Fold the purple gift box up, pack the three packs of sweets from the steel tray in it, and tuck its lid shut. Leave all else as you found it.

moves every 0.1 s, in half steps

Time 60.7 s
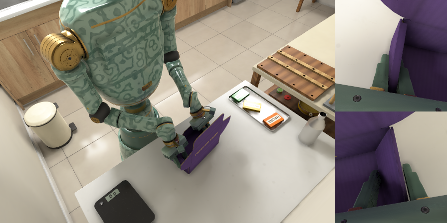C551 R501746376533589468430500429038e413692412 L536745410544579457430500429009e490693502

hold
hold
R499500497
R498500496
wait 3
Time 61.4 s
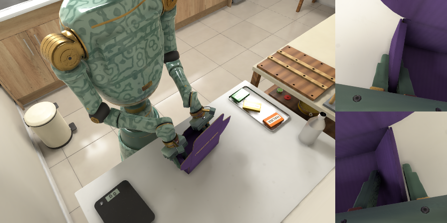C551 R501746375533589468430500428038e413692412 L536745409544579457430500429009e490693502

R499498490496500495492
R498496483490500490474
R498492476485500487500
R504488484487500483492
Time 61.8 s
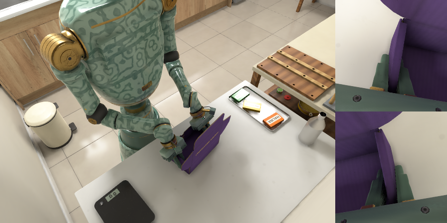C551 R500746373537586464430500429014e410693411 L536745409544579458431500428009e490693501

R504486481486500485493
R505486482486500485495
R506490485488500489495
hold
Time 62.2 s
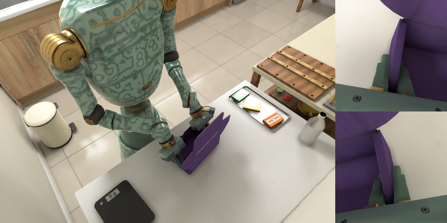C551 R501745371541582460431500428009e408693410 L536745409545578456431500427009e489693501

hold
hold
hold
R497494485486510497510
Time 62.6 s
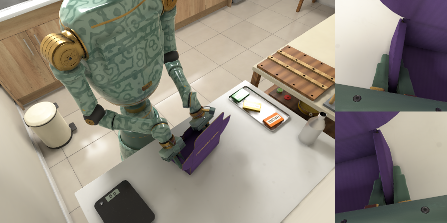C551 R501745371541582460431499428008e408693410 L536745409545578457431499427009e489693501

R490494478478520506518
R484496472472524512500 L497518505
R481498480476522514500
R483502481483514509500
